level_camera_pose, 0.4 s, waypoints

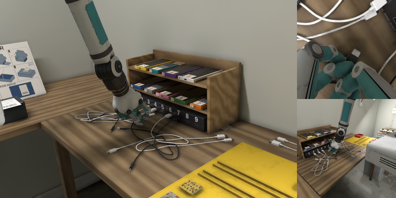R -71 440 986, 29 89 34, 62 10 -78, 14, tips 0 -15 133, -21 6 91, 9 13 131, 14 1 116, 11 -10 115. Base. Camera 459, -2 34 94, 100 7 0
R482610497529589534562510422014t500500500i500500500m500500500r500500500l500500500 B500500500

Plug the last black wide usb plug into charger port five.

R481610496524589538560517422000t500504497i501500503m497495495r499495495l502505495
